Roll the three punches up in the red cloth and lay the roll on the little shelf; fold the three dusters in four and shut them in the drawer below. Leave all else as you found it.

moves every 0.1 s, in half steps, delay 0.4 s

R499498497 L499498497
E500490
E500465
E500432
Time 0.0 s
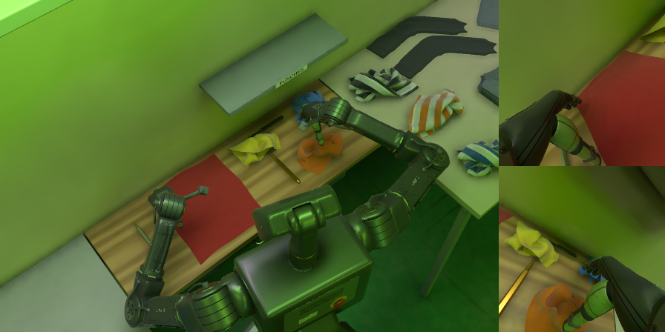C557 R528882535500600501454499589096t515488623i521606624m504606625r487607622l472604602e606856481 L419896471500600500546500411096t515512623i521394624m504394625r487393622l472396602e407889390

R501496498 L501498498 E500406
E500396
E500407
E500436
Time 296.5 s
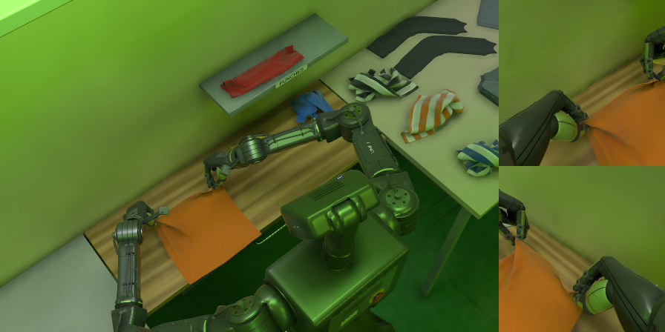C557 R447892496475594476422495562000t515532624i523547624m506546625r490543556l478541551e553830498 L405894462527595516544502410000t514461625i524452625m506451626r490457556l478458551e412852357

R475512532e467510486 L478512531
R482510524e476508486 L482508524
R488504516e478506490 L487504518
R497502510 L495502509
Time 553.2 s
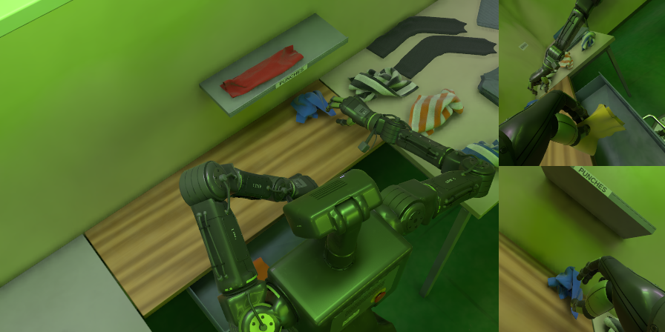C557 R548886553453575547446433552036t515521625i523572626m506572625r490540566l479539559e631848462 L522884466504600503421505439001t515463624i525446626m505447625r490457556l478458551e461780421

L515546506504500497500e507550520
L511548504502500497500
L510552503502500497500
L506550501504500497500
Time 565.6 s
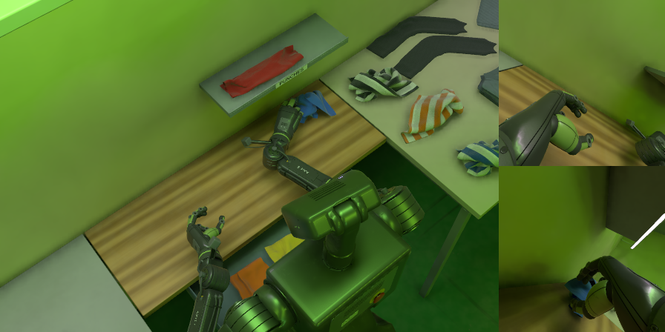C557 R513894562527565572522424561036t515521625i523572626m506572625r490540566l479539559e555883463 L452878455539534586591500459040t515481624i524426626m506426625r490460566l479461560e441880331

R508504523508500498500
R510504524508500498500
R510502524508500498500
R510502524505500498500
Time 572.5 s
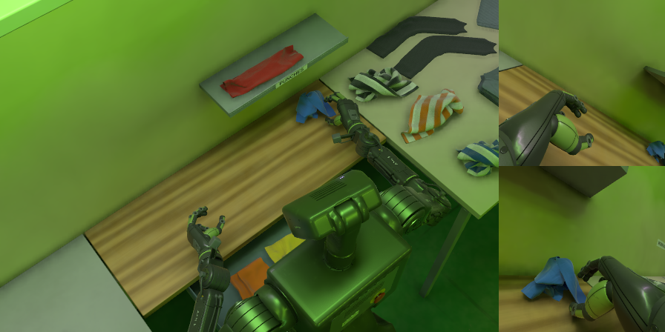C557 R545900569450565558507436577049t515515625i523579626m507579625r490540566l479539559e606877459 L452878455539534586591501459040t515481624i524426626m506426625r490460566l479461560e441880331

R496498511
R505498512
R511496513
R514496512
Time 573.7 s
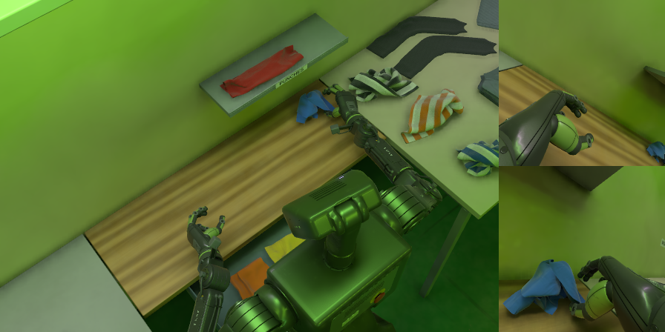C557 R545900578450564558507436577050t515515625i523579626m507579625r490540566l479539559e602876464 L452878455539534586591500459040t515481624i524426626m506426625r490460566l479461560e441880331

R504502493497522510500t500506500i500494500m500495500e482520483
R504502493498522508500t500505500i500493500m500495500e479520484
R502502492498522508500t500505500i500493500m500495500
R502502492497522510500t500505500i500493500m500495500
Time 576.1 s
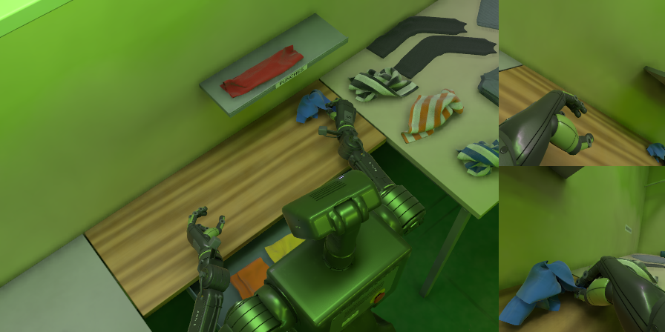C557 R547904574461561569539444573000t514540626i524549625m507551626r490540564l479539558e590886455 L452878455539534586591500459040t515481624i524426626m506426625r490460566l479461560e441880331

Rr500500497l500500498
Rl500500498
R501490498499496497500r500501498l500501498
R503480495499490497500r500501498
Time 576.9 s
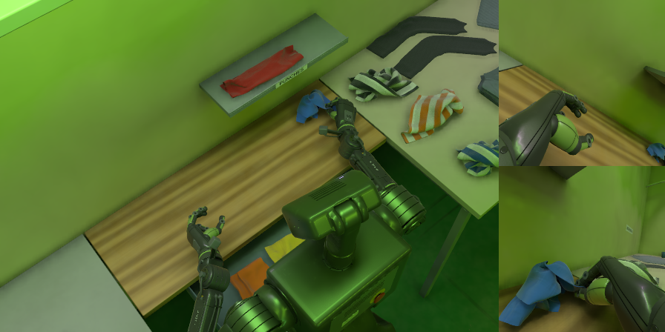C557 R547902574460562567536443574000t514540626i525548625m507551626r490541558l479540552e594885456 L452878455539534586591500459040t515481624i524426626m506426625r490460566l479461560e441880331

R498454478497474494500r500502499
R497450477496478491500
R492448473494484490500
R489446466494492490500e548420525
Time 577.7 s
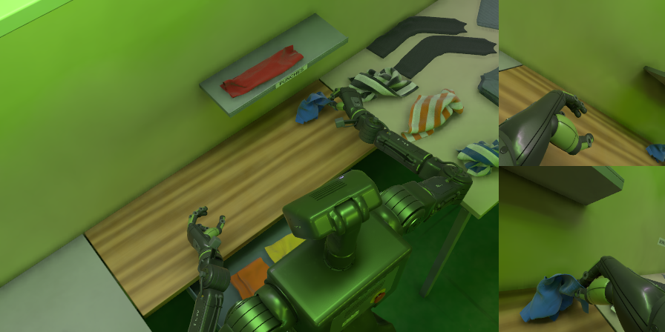C557 R546884565451571550505445583000t514540626i525548625m507552626r490543556l478542551e622857466 L452878455539534586591501459040t515481624i524426626m506426625r490460566l479461560e441880331

R468442443492498489500
R465442444492498489500
R462446444492496489500
R461448446492496489500
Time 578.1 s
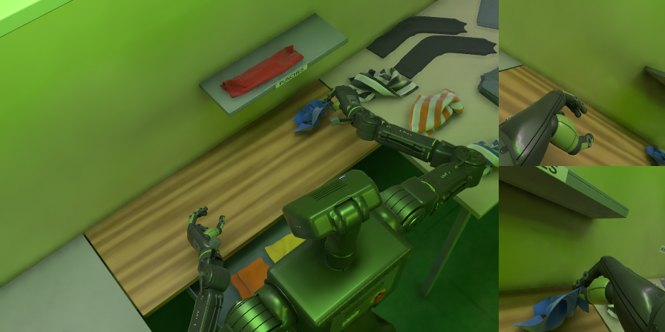C557 R541872553456578545499450586000t514541626i525548625m507552626r490543556l478542551e627843470 L452878455539534586591501459040t515481624i524426626m506426625r490460566l479461560e441879331

R461450451492498489500
R459452451492500489500
R456452452492500489500
R456454452492500489500
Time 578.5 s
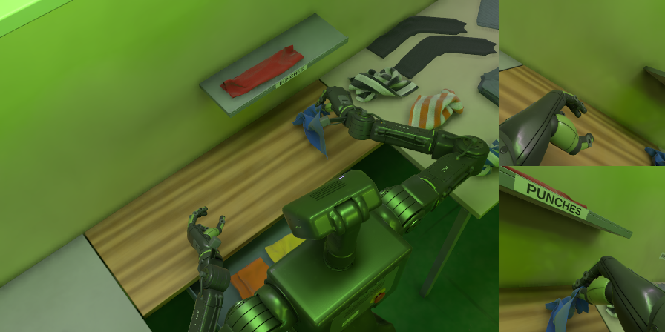C557 R533861541462583540494455589000t514541626i525548625m507552626r490543556l478542551e626837474 L452878455539534586591501459040t515481624i524426626m506426625r490460566l479461560e441880331

R453454453492500489500
R451456452492500489500
R451456452492502489500
R452458450492502489500
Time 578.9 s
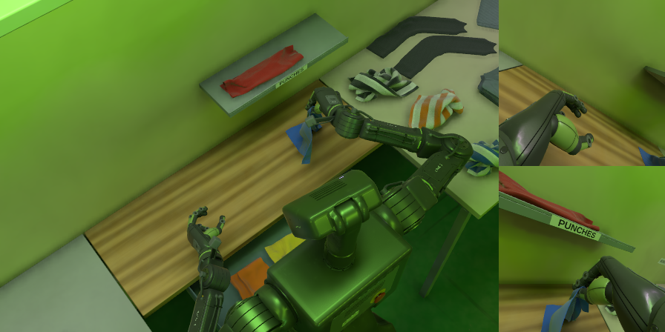C557 R525852531469588535491460591000t514541626i525548625m507552626r490543556l478542551e615845481 L452878455539534586591501459040t515481624i524426626m506426625r490460566l479461560e441880331

R451460449494500490500
R448462450494500490500e408466538
R449464453492500489500e434414543
R455466458494500490500e464378539
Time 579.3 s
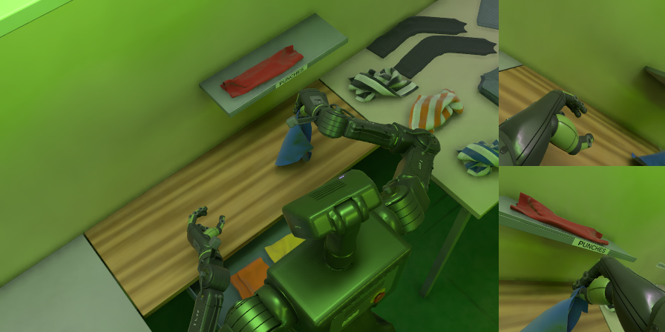C557 R515843521476592530489466593000t514541626i525548625m507552626r490543556l478542551e594849490 L452878455539534586591500459040t515481624i524426626m506426625r490460566l479461560e441880331

R458470460494502490500e465372529
R455470458493504492500e456376517 Le497500501
R449470455493504492500e446384506
R446470453494504494500e438396495
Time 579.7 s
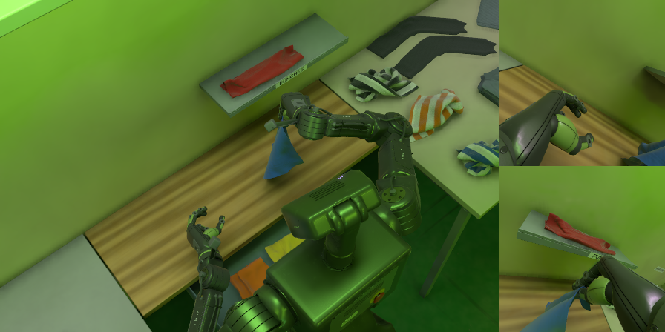C557 R504836511484595527486471595000t514541626i525548625m507552626r490543556l478542551e579833499 L452878455539534586591500459040t515481624i524426626m506426625r490460566l479461560e441880331

R447472452494504494500e433414488
R447474452495504493500e428426480
R446476453495502493500e429436476
R450480458494502494500e437448474
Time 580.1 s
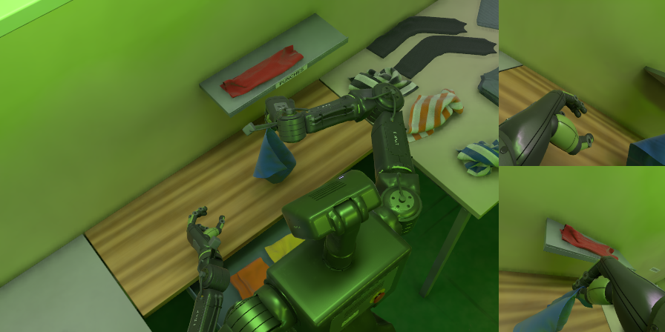C557 R494831502490597523488476596000t514541626i525548625m507552626r490543556l478542551e567808501 L452878455539534586591501459040t515481624i524426626m506426625r490460566l479461560e441879331

R458482465496502495500e447458475
R467488472496502495500e461462476
R479490481e474470481
R492494491e490484490
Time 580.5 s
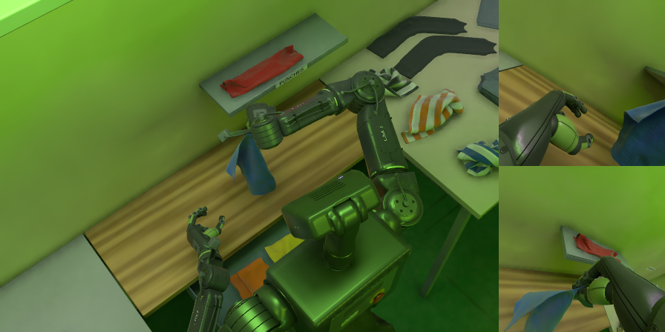C557 R482826492496598519489481598000t514541626i525548625m507552626r490543556l478542551e553794496 L452878455539534586591500459040t515481624i524426626m506426625r490460566l479461560e441879331

hold
hold
hold
hold
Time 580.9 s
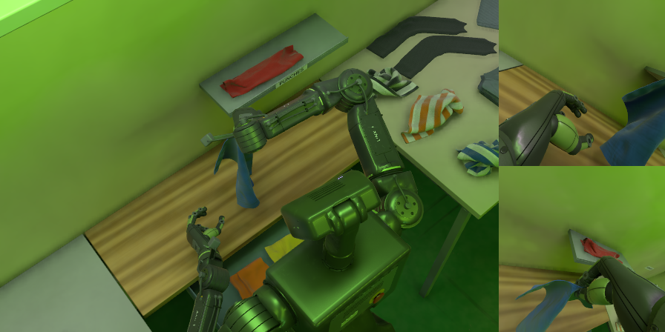C557 R477825488499599517490483598000t514541626i525548625m507552626r490543556l478542551e547788492 L452878455539534586591500459040t515481624i524426626m506426625r490460566l479461560e441880331

hold
hold
hold
hold
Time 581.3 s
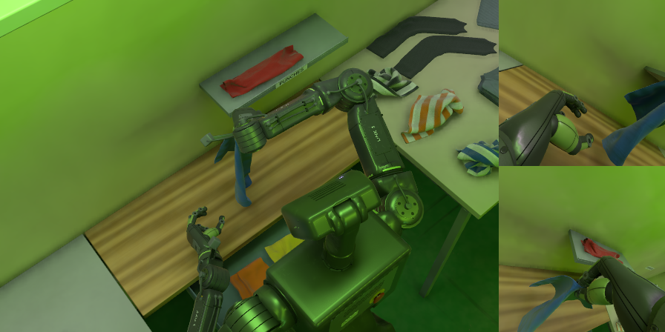C557 R477825488498599517490483598000t514541626i525548625m507552626r490543556l478542551e547788492 L452878455539534586591500459040t515481624i524426626m506426625r490460566l479461560e441880331

R505498498
hold
R504498500
hold
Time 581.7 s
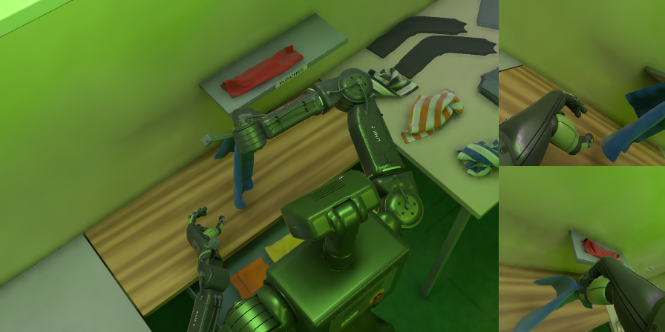C557 R477825488498599517490483598000t514541626i525548625m507552626r490543556l478542551e547788492 L452878455539534586591500459040t515481624i524426626m506426625r490460566l479461560e441880331

hold
hold
hold
hold
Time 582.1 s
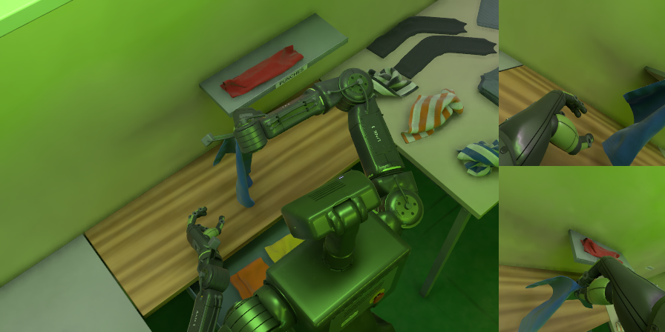C557 R477825488498599517490483598000t514541626i525548625m507552626r490543556l478542551e547788492 L452878455539534586591500459040t515481624i524426626m506426625r490460566l479461560e441880331

hold
hold
hold
hold
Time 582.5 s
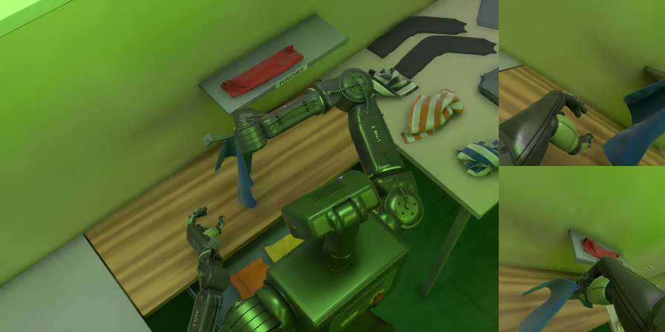C557 R477825488498599517490483598000t514541626i525548625m507552626r490543556l478542551e547788492 L452878455539534586591500459040t515481624i524426626m506426625r490460566l479461560e441880331

hold
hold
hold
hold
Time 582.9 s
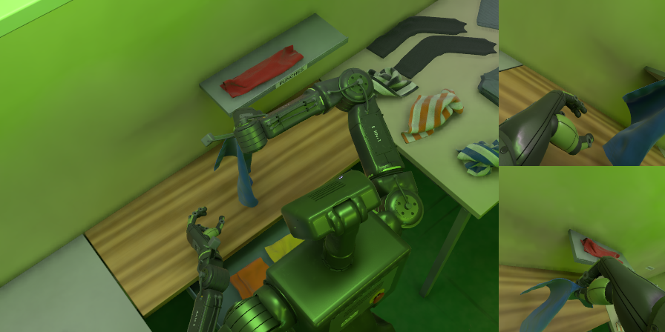C557 R477825488498599517490483598000t514541626i525548625m507552626r490543556l478542551e547788492 L452878455539534586591500459040t515481624i524426626m506426625r490460566l479461560e441880331

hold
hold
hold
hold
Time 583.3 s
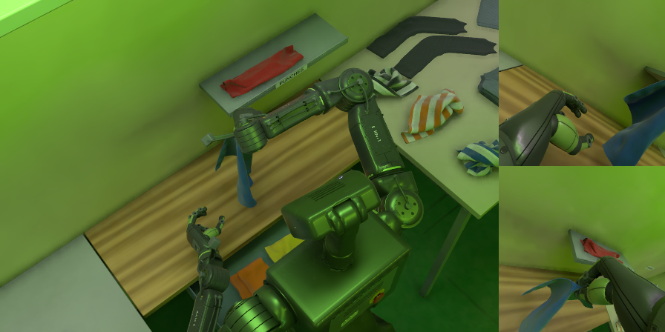C557 R477825488498599517490483598000t514541626i525548625m507552626r490543556l478542551e547788492 L452878455539534586591500459040t515481624i524426626m506426625r490460566l479461560e441880331

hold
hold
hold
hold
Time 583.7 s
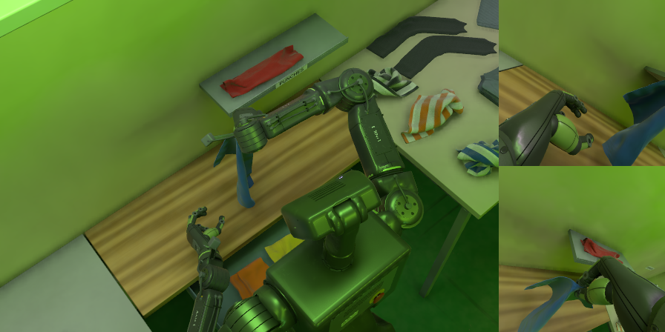C557 R477825488498599517490483598000t514541626i525548625m507552626r490543556l478542551e547788492 L452878455539534586591500459040t515481624i524426626m506426625r490460566l479461560e441880331

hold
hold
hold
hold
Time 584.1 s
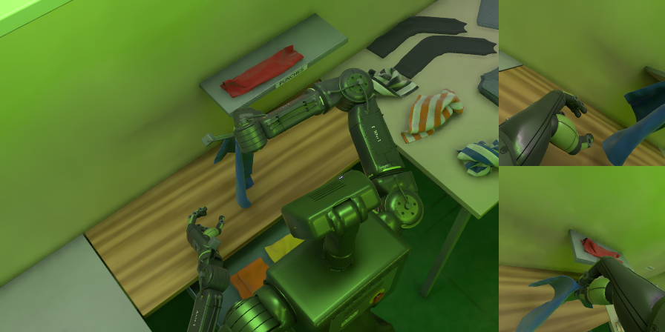C557 R477825488498599517490483598000t514541626i525548625m507552626r490543556l478542551e547788492 L452878455539534586591500459040t515481624i524426626m506426625r490460566l479461560e441880331

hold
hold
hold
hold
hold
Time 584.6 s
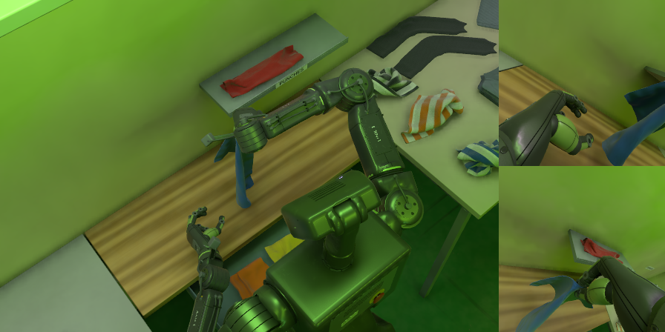C557 R477825488498599517490483598000t514541626i525548625m507552626r490543556l478542551e547788492 L452878455539534586591500459040t515481624i524426626m506426625r490460566l479461560e441880331

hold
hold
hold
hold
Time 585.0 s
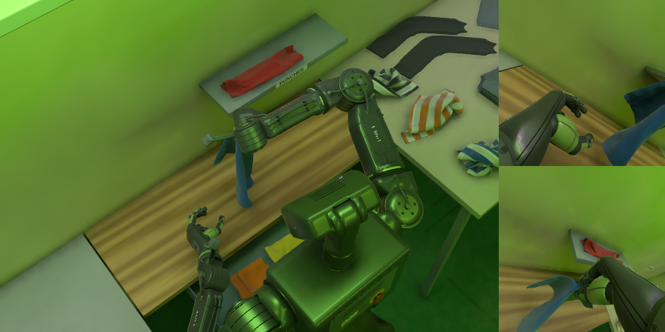C557 R477825488498599517490483598000t514541626i525548625m507552626r490543556l478542551e547788492 L452878455539534586591500459040t515481624i524426626m506426625r490460566l479461560e441880331

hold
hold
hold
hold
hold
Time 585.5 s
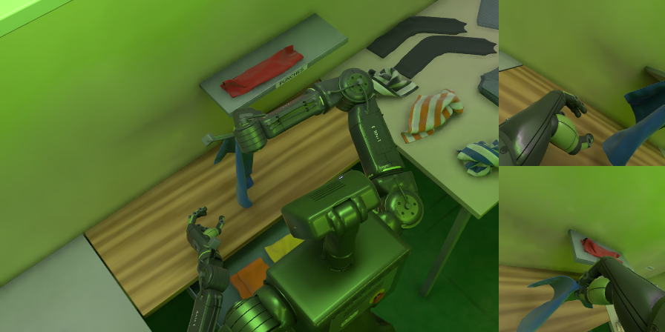C557 R477825488498599517490483598000t514541626i525548625m507552626r490543556l478542551e547788492 L452878455539534586591500459040t515481624i524426626m506426625r490460566l479461560e441880331

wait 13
L499488506503500499500t500502500i500498500m500498500
L495476513
L492466518504502497500
L492462523506504497500
L492460526506504497500
L493460528506502497500
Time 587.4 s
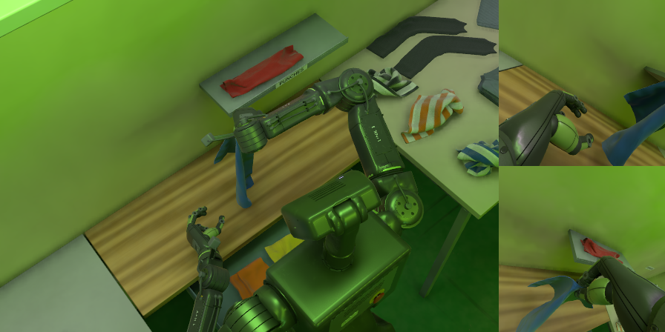C557 R477825488498599517490483598000t514541626i525548625m507552626r490543556l478542551e547788492 L451876456539533586591500459042t515482624i524425626m506424625r490460566l479461560e440880333

L495462529505502498500
L498464529505502498500
L499466530505504498500
L500466532505504498500
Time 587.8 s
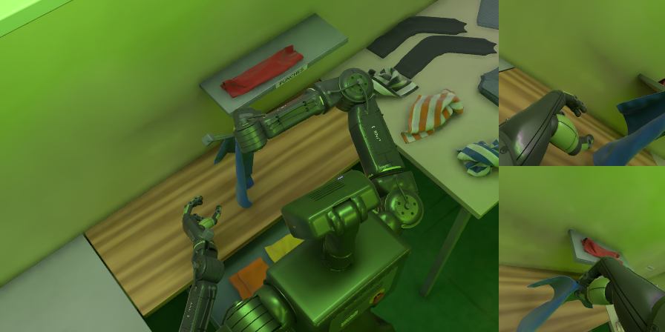C557 R477825488498599517490483598000t514541626i525548625m507552626r490543556l478542551e547788492 L449869461542529586590500457044t515482624i524424626m506424625r490460566l479461560e436879340

L504466534504502497500
L508468534504502497500
L509472533
L507476529503502499500e493492537
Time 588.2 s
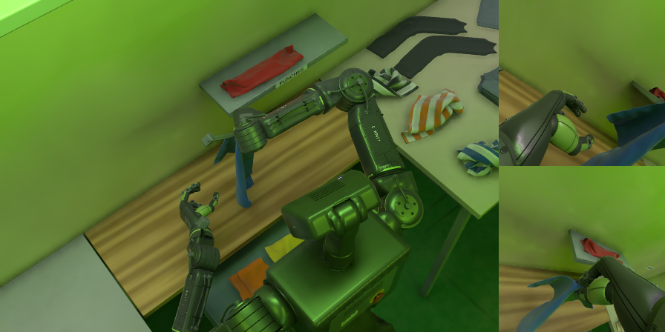C557 R477825488498599517490483598000t514541626i525548625m507552626r490543556l478542551e547788492 L448861468544525586589500455044t515482624i524424626m506424625r490460566l479461560e433878348

L506482522503502499500
L507486516
L505492507
hold
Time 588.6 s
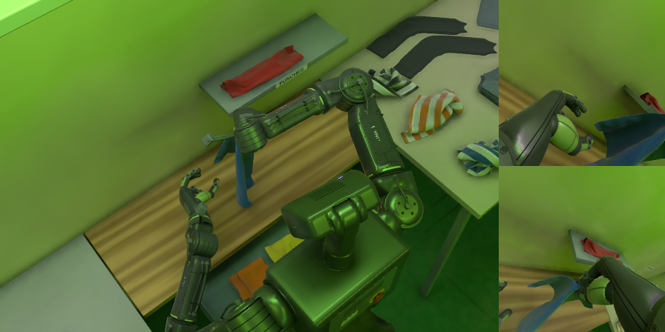C557 R477825488498599517490483598000t514541626i525548625m507552626r490543556l478542551e547788492 L449855475545522586589500453044t515482624i524424626m506424625r490460566l479461560e432877357

hold
hold
hold
hold
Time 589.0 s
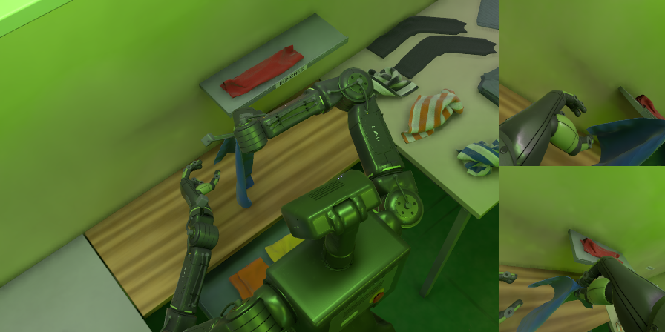C557 R477825488498599517490483598000t514541626i525548625m507552626r490543556l478542551e547788492 L450853478546521586588500453044t515482624i524424626m506424625r490460566l479461560e432877360

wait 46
L501500503503504499500
L503502506504508497500
L505504512504510497500
L507506516506512497500
L511506518506514497500
L513506519506514497500
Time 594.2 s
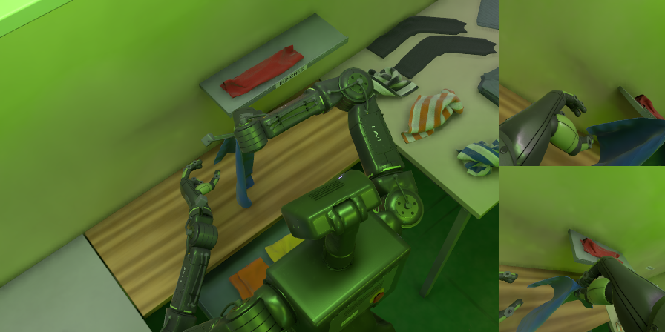C557 R477825488498599517490483598000t514541626i525548625m507551626r490543556l478542551e547788492 L450854479549519585587500450044t515482624i524424626m506424625r490460566l479461560e432877359

L513504521506512497500
L517504523504510497500
L519502524501506498500
L519502522
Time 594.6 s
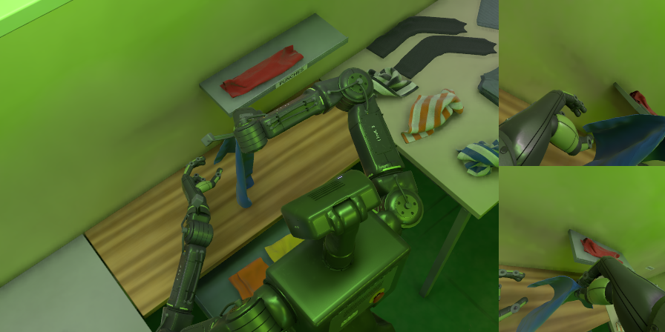C557 R477825488498599517490483598000t514541626i525548625m507551626r490543556l478542551e547788492 L452855483557514581582500442044t515482624i524424626m506424625r490460566l479461560e430875361

L520502518
L515500513
L509498508
L503498502
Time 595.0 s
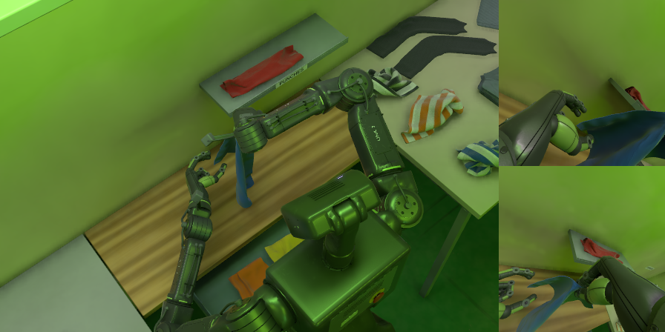C557 R477825488498599517490483598000t514541626i525548625m507551626r490543556l478542551e547788492 L456856488561512578579500438044t515482624i524424626m506424625r490460566l479461560e431876365

hold
hold
hold
hold
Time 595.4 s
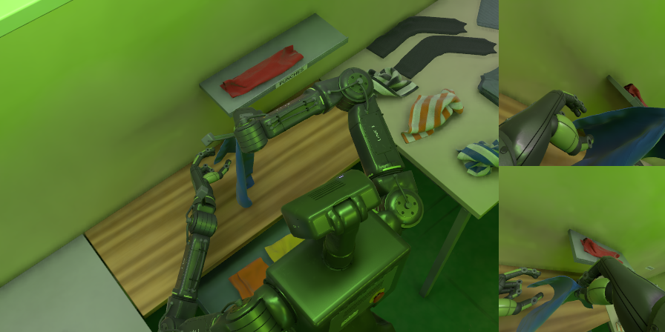C557 R477825488498599517490483598000t514541626i525548625m507551626r490543556l478542551e547788492 L458856490561512578579500438044t515482624i524424626m506424625r490460566l479461560e433877368

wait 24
Lt500495500i500506500m500505500
L500498500
Li500506500m500505500
Lt500497500i500506500m500505500
Lt500497500i500506500m500505500
Lt500497500i500506500m500505500
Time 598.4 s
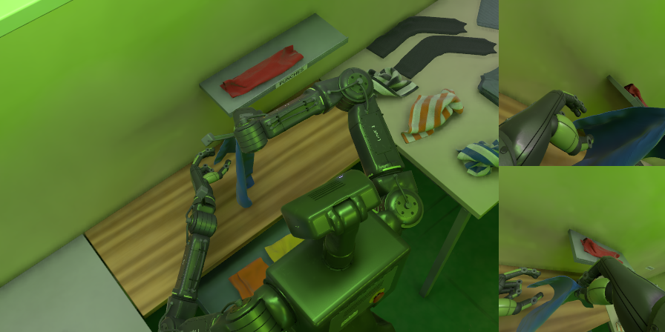C557 R477825488498599517490483598000t514541626i525548625m507551626r490543556l478542551e547788492 L458856490561512578579500438039t515480624i524427626m506426625r490460566l479461560e433877368

Lt500497500i500506500m500505500
Lt500496500i500506500m500505500
Li500506500m500505500
Lt500496500i500506500m500505500
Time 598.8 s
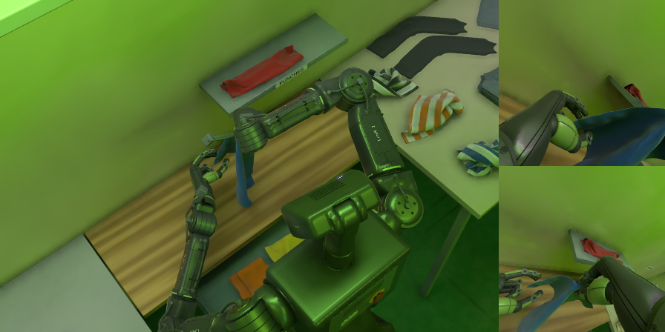C557 R477825488498599517490483598000t514541626i525548625m507551626r490543556l478542551e547788492 L457856491561512578579500438027t515476624i524435626m506433625r490460566l479461560e433876368

Lt500496500i500506500m500505500
Lt500496500i500507499m500505500
Lt500496500m500505500
Lt500496500m500505500
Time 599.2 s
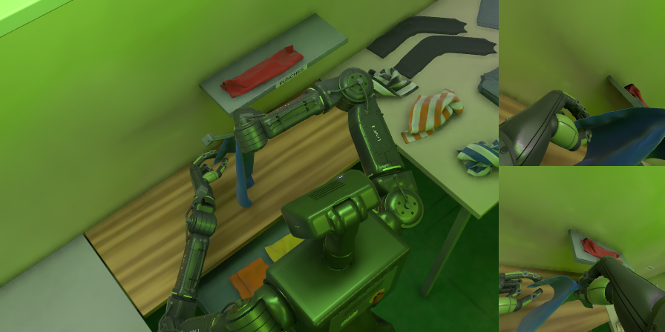C557 R477825488498599517490483598000t514541626i525548625m507551626r490543556l478542551e547788492 L457857491561512578579500438017t515472624i524442626m506439625r490460566l479461560e433876368

Lt500496500m500505500
Lt500496500
Lt500495500i500503500m500506500
Lt500495500
